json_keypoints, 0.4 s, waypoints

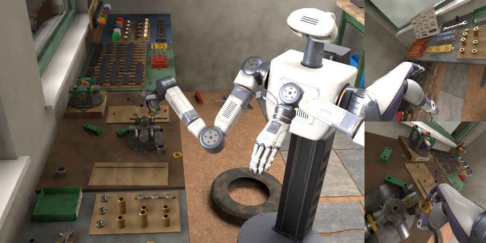R 280 -625 106, 0 1 -100, -27 -96 0, 19, tips 17 23 107, 18 70 108, 6 45 63, -10 42 56, -22 41 51. L 476 73 302, 0 0 -100, -100 0 0, 96, tips 15 12 123, 21 -106 124, 4 -106 125, -13 -107 122, -28 -104 102. Base. Camera 1435 559 1085, -64 -56 -52, -66 75 1
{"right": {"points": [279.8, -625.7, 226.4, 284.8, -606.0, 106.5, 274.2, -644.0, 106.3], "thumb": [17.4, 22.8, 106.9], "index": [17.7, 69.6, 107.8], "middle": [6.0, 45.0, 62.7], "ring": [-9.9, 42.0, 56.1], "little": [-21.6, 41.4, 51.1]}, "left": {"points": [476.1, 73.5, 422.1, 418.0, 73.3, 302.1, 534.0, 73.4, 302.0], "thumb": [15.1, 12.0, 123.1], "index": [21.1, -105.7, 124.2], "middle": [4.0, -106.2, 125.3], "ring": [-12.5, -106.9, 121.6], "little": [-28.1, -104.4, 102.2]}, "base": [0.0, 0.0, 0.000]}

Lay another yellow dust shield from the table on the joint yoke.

{"right": {"points": [277.7, -624.1, 198.6, 280.1, -612.4, 78.6, 273.6, -635.6, 78.7], "thumb": [18.2, 37.7, 101.2], "index": [20.0, 54.5, 100.9], "middle": [6.0, 45.0, 62.6], "ring": [-10.4, 41.6, 56.6], "little": [-21.0, 40.5, 51.8]}, "left": {"points": [475.9, 73.4, 422.0, 417.8, 73.3, 302.0, 533.8, 73.4, 301.9]}}
